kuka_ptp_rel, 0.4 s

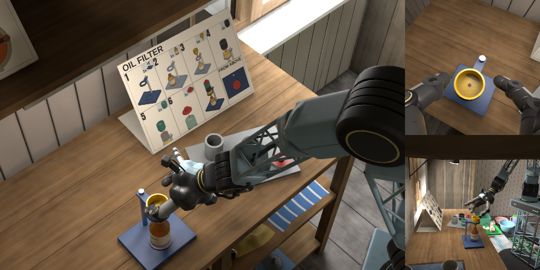R joints -30 19 -34 136 148 18 -54, 677 2 229, 67 1 -74, 1 -100 0, 69, tips 0 -47 176, 30 122 159, 0 45 178, -30 125 157. Torso joints 498. Camera 250 719 1480, 26 -58 -77, -91 -42 1

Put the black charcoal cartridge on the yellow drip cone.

PTP_REL {A1 3.48, A2 -2.61, A3 -3.06, A4 2.37, A5 -2.25, A6 0.07, A7 0.77}
GRIP(69.6)
